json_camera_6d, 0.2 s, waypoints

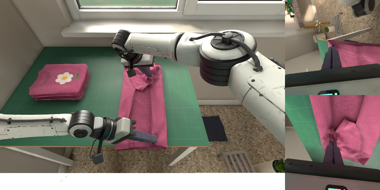R 32 -106 664, 37 26 89, -92 -3 39, 2. L 39 167 499, 81 33 48, -59 46 67, 3. Base. Head 0 55. Camera 1295, 0 -57 -82
{"right": {"position": [0.032, -0.106, 0.664], "rotation": [-0.131, 0.965, -0.227, -0.921, -0.033, 0.389], "gripper": 0.002}, "left": {"position": [0.039, 0.167, 0.499], "rotation": [0.001, 0.823, -0.567, -0.587, 0.460, 0.666], "gripper": 0.003}, "base": [0.000, 0.000, 0.000], "head": [-0.001, 0.962]}

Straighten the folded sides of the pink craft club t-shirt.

{"right": {"position": [0.026, -0.103, 0.669], "rotation": [-0.147, 0.964, -0.221, -0.925, -0.055, 0.376], "gripper": 0.001}, "left": {"position": [0.036, 0.169, 0.501], "rotation": [0.001, 0.823, -0.569, -0.581, 0.463, 0.669], "gripper": 0.000}, "base": [0.000, 0.000, 0.000], "head": [-0.001, 0.961]}
